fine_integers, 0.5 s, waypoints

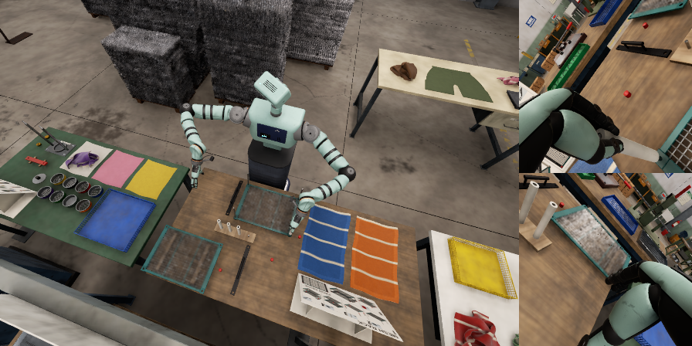R 477 -333 1016, 0 0 -100, 100 0 0, 81, tips 13 -10 103, 18 89 104, 3 90 105. L 555 276 959, 3 2 -100, -99 16 -2, 6, tips 13 -28 104, 18 -44 105, 3 -51 105. Base. Camera 976 190 2125, -51 -15 -85, -31 95 2
47692,-33257,101632,-22198,-22198,10,8060,1259,-1033,10330,1784,8897,10428,338,8961,10529,55527,27632,95855,-20128,23672,24,647,1279,-2807,10440,1779,-4356,10452,342,-5071,10508,0,0,0

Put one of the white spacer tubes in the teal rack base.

47692,-33248,101632,-22199,-22200,16,8060,1258,-1031,10331,1785,8896,10429,337,8961,10529,55555,27679,95465,-20125,23668,24,0,1370,-4445,9883,1701,-3947,10307,354,-3838,9879,-5,9,2
